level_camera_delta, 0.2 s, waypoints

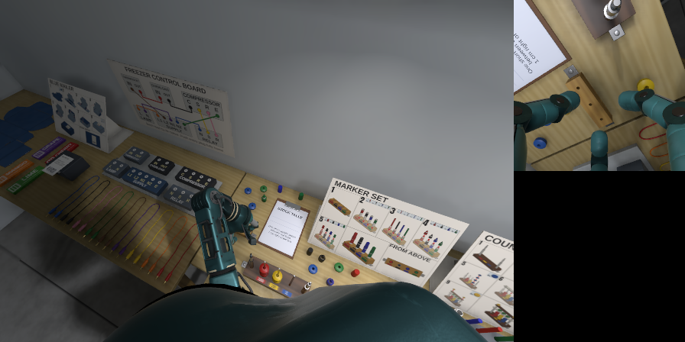R -63 752 321, 0 100 5, -100 0 -6, 45, tips 0 -31 153, 27 15 153, -27 15 153. Base. Head -35 52. Camera 1687, 0 79 62, 100 0 0

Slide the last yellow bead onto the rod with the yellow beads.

R461534491498504501501t500501500i499500500m500500500 B500500500 E500500
